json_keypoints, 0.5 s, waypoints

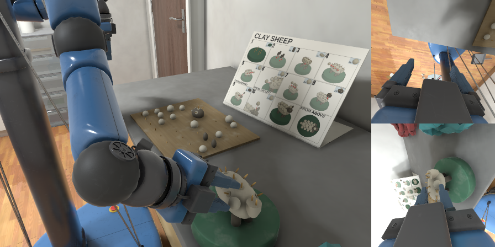R 246 -609 130, 81 15 -57, -55 -16 -82, 31. L 177 215 201, -7 1 -100, 0 -100 -1, 94. Base. Camera 59 -916 454, 32 82 -47, 92 -38 -4
{"right": {"points": [149.3, -627.4, 198.4, 260.2, -605.2, 150.9, 232.2, -613.4, 109.1]}, "left": {"points": [185.0, 214.4, 320.7, 176.6, 158.0, 200.7, 176.4, 272.0, 201.3]}, "base": [0.0, 0.0, 0.000]}

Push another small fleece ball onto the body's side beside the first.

{"right": {"points": [229.3, -522.9, 252.1, 327.1, -507.5, 179.7, 289.6, -514.0, 145.7]}, "left": {"points": [185.5, 215.6, 320.4, 177.1, 159.1, 200.5, 176.9, 273.1, 200.9]}, "base": [0.0, 0.1, 0.000]}
